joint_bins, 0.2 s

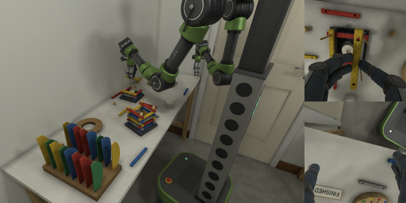R joints 37 -12 129 -13 -79 -161, 345 -451 902, 0 0 -100, -54 84 0, 126, tips 0 -75 145, 12 75 147, -12 74 147. L joints -10 20 96 36 -96 124, 582 67 929, 0 0 -100, 24 -97 0, 8, tips 0 14 144, 12 -11 147, -12 -11 146. Torso joints 635. Base. Camera -204 877 1381, 52 -70 -50, -78 -62 5

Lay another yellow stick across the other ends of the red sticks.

128 128 128 128 128 128 254 128 128 128 128 128 128 128 128 128 124 128 128 126 130 131 0 128 128 128 128 128 128 128 128 128 128 128 128 128
